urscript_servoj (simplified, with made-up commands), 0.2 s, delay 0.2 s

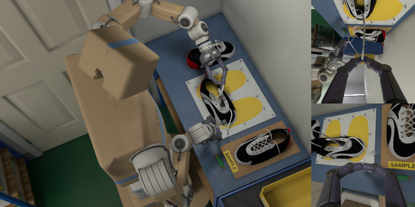R joints 5 9 -59 117 57 -79 94, 335 -71 114, 48 25 -84, 3 -96 -26, 0, tips 0 -7 130, 0 5 131. L joints 59 41 -76 88 -38 24 -42, 419 75 218, 5 -89 -46, 100 7 -4, 0, tips 0 6 147, 0 -6 148. Torso joints 619. Base. Camera 51 -580 1660, 5 43 -90, 92 -37 -12
right: servoj([0.0802, 0.1585, -1.0311, 2.0457, 0.9965, -1.3750, 1.6454])
right: rq_move(255)
right: set_thumb([0.000, -0.007, 0.130])
right: set_index([0.000, 0.005, 0.131])
left: servoj([1.0285, 0.7157, -1.3314, 1.5301, -0.6564, 0.4127, -0.7393])
left: rq_move(255)
left: set_thumb([0.000, 0.006, 0.147])
left: set_index([0.000, -0.006, 0.148])
set_torso([0.619])
set_base([0.000, 0.000, 0.0000])

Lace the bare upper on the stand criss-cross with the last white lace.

right: servoj([-0.1151, 0.2177, -0.6391, 2.0887, 0.1649, -0.7984, 2.1187])
right: set_thumb([0.000, -0.001, 0.126])
right: set_index([0.000, -0.005, 0.125])
left: servoj([1.0301, 0.7114, -1.3328, 1.5227, -0.6574, 0.4148, -0.7401])
left: set_thumb([0.000, -0.018, 0.133])
left: set_index([0.000, 0.028, 0.126])
set_base([0.000, 0.000, -0.0002])
